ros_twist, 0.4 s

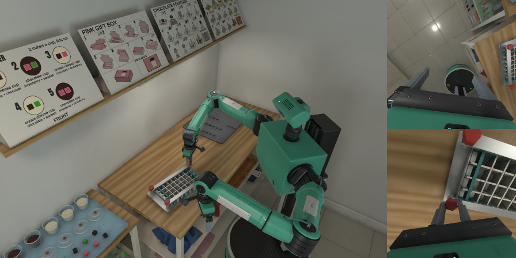R 503 -327 76, 1 0 -100, 58 82 1, 30. L 588 274 319, 0 0 -100, 0 -100 0, 110. Base. Camera 841 994 1329, -21 -78 -59, -97 25 2

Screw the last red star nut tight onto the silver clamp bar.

right_twist: {linear: {x: -0.001, y: 0.001, z: -0.001}, angular: {x: -0.02, y: 0.00, z: -1.98}}
right_gripper: {position: 0.000}
left_twist: {linear: {x: 0.000, y: 0.000, z: 0.000}, angular: {x: 0.00, y: 0.00, z: 0.00}}
left_gripper: {position: 0.110}
cmd_vel: {linear: {x: 0.000, y: 0.000}, angular: {z: 0.000}}
